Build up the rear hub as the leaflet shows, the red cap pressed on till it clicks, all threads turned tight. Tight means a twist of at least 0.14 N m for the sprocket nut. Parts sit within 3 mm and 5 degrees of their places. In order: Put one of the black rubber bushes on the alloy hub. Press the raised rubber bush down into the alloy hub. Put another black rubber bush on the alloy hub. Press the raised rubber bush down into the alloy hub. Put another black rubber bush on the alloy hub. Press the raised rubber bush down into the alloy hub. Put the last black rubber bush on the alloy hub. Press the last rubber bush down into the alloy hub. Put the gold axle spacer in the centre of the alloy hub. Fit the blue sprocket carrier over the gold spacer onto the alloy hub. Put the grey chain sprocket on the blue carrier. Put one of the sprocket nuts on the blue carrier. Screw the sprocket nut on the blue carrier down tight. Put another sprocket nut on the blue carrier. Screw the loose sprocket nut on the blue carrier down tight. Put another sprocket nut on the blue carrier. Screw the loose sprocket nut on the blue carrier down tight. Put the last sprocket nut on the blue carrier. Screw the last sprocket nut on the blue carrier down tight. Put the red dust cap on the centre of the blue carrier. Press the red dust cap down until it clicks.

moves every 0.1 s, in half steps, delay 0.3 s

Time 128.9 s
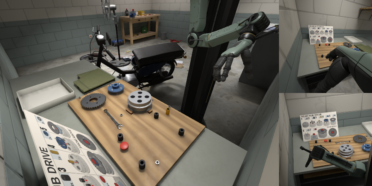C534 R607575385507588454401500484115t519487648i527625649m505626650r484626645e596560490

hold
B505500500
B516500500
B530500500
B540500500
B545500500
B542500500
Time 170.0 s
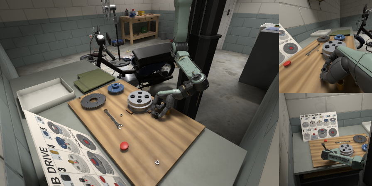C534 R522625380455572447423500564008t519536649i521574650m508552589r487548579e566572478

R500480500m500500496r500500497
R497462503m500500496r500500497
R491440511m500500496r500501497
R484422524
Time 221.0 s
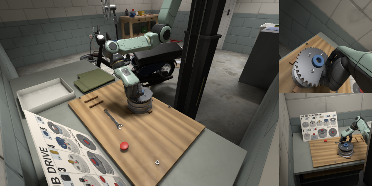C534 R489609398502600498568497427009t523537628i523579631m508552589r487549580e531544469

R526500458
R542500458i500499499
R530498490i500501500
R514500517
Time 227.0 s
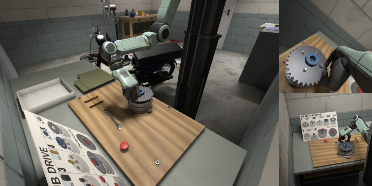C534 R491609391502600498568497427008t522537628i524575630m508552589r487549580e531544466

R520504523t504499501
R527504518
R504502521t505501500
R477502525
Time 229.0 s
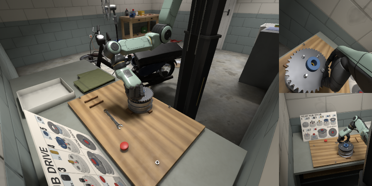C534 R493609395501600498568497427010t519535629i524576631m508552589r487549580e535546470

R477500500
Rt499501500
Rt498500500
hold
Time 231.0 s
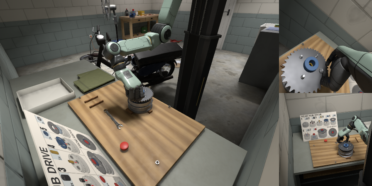C534 R493609392501600498568498427008t519537629i524576630m508552589r487549580e533545468

R504500521t506501499
R477502525t503502499
R469502511t501501500
R477502494t498500500
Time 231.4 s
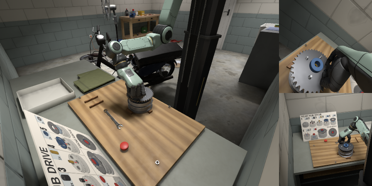C534 R495609397502600498568497427010t523535629i524576630m508552589r487549580e536547471

R480500489
R480500491t498500500i500498500
R475498497i500497499
R476500496i500496499
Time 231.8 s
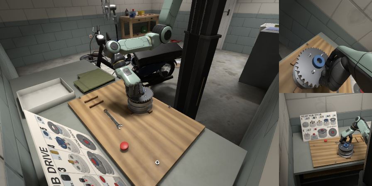C534 R491610398502600498568497427010t524536628i523578631m508552589r487549580e533545470

R506502472
R540500452
R540500472i500501500
R521500507i500501500
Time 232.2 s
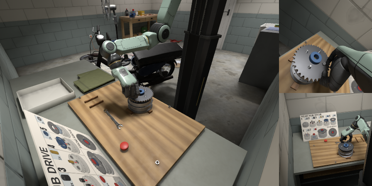C534 R486610396502600498568497427009t522536629i524576630m508552589r487549580e529543467

R510500524
R511500528
R520502525
R525502520t507500500
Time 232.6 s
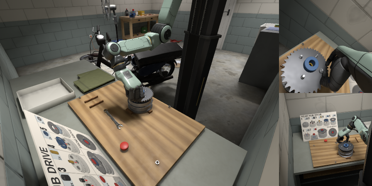C534 R493609392501600498568498427008t519537628i524576630m508552589r487549580e533545468

R504500521t506501499
R477502525t504502499
R469502511t500501500
R477500494t498500500
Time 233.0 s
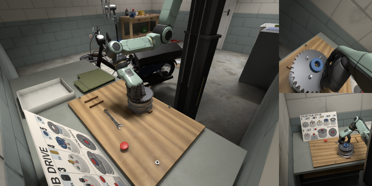C534 R495609397502600498568497427010t522535629i524576630m508552589r487549580e536547471

R480498489
R480500491
R476500496
R476502496i500497499
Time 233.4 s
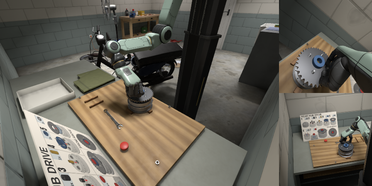C534 R490609398502600497568497427010t523537628i523578631m508552589r487549580e533545470

R506502472i500496499
R540500452
R540500472i500500501
R521500507
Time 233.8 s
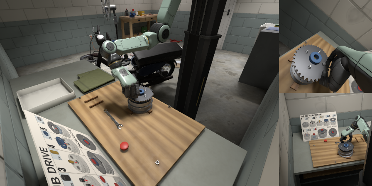C534 R486610396502600498568497427009t523536628i523576630m508552589r487549580e529543467

R508500525i500501500
R510500530
R521502524
R527502518t507499502
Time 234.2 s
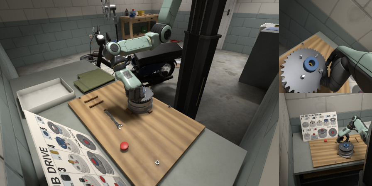C534 R493609392501600498568498427009t520536628i524576631m508552589r487549580e533545468

R511504514t509501500
R489504508t508502499
R482502501t503502499
R489500500t499500500
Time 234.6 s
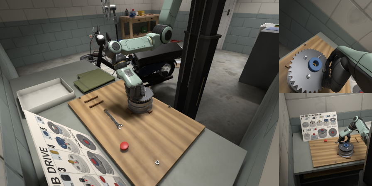C534 R494609396502600498568497427011t520534630i524576630m508552589r487549580e535546470

Rt497500500
hold
hold
hold
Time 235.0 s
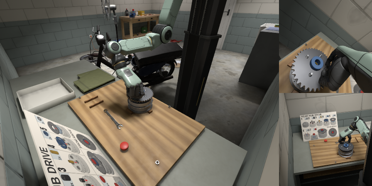C534 R492610397502600498568497427009t524537629i524576630m508552589r487549580e534546470

R496502510
R491502520
R487500510
R482498493
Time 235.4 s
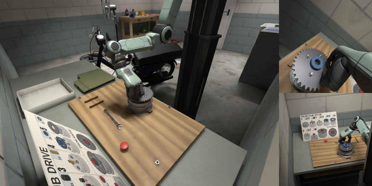C534 R492609397502600498568497427009t522537629i524576630m508552589r487549580e534546470

R472500491i500497500
R469502491
R500502472i500496499
R535500451
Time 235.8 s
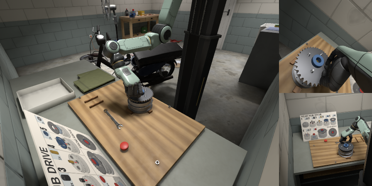C534 R489609398502600498568497427010t522537629i523579631m508552589r487549580e531544469

R540498472
R523498509i500501500
R510500524
R510502527
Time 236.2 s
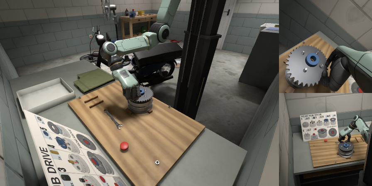C534 R491610391502600498568497427008t522537629i524575630m508552589r487549580e532544466

R520504525t505499501
R525502523t508498501
R511504520
R493506518t512499501
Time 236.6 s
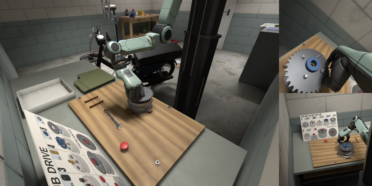C534 R493609394501600497568497427007t515538628i524576630m508552589r487549580e535546469

R491506517t514498501
Rt514496502
Rt515494502
R506502517t515493503
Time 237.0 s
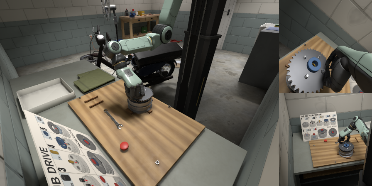C534 R492609395501600498569497427005t516541627i524576630m508552589r487549580e533545469

Rt515492503
Rt515492503
R507504524t515491503
R503504537
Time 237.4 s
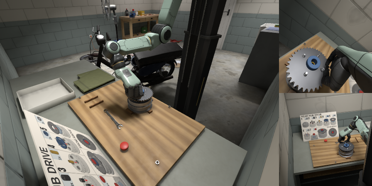C534 R491609394501600497569497427005t520540627i524576630m508552589r487549580e533545469

R497506545t515490504
R489502523t504496502
R479500496t498500501
R466502489t495502500i500497499
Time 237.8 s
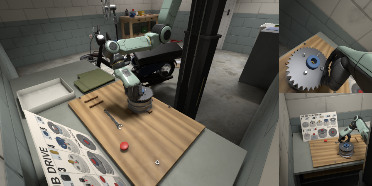C534 R491610398502600499568498427011t531534629i524576630m508552589r487549580e534546471

R470504484t492503499i500496499
R509502466t495503499i501495499
R540500455t493502499i500498499
R534498480t494502499i500500501
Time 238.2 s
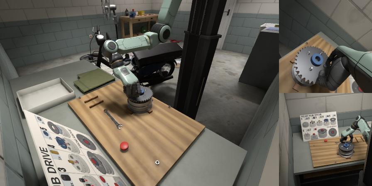C534 R486609398502600498568497427013t530534630i523579631m508552589r487549580e529544468

R517498511t496501499i500501500
R508502525
R511502525
R523502523
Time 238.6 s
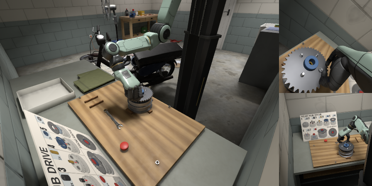C534 R492609393501600498568498427009t521536628i524576631m508552589r487549580e532545468

R523502520t507498502
R503502520
R487504518t512498502
R489504517t513497502
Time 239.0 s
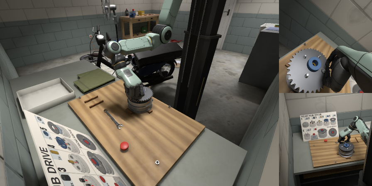C534 R493609395501600497568497427007t512538627i524576630m508552589r487549580e535546470

Rt513497502
Rt502499500
Rt498500499
Rt496501499
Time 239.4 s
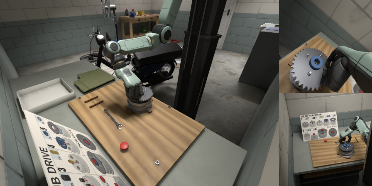C534 R492610398502600498568497427009t524537629i524576630m508552589r487549580e534546470

Rt497500500
R499500499
Rt499500500
hold
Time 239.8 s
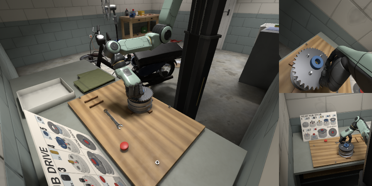C534 R492610398502600498568497427009t524536628i524576630m508552589r487549580e534546470

hold
R503500500500486500500
R503500503500472500500
R501498501500468500500
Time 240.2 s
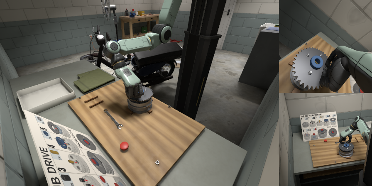C534 R491610397502600498568497427009t522536628i524576630m508552589r487549580e533545470

R501500501500468500500
R501500499500466500500
R501500499501468499500
R500498500501468499500
